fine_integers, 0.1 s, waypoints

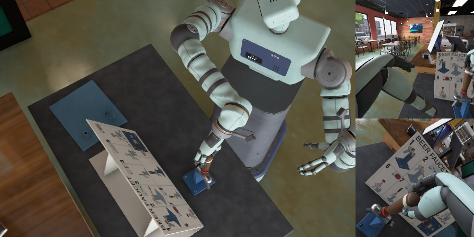R 575 14 266, 0 1 -100, 92 -40 0, 25, tips 13 21 104, 20 58 105, 5 59 104. L 456 269 331, 29 -73 -62, -95 -16 -26, 81, tips 13 10 103, 18 -89 104, 3 -89 105. Base. Camera 1080 175 1522, -41 -22 -89, -50 86 2
57498,1368,26567,-26205,-17216,-36,2477,1274,2103,10438,2048,5810,10496,544,5870,10444,45630,26853,33116,18372,-17657,11181,8060,1269,1027,10333,1784,-8898,10428,340,-8947,10526,0,0,0

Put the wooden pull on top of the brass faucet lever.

57494,1332,26500,-29507,-10645,-70,1056,1334,3080,10221,1925,5473,10436,529,5478,10396,45715,26787,33112,18369,-17671,11181,8060,1267,1024,10334,1784,-8896,10429,341,-8945,10527,-79,-75,7
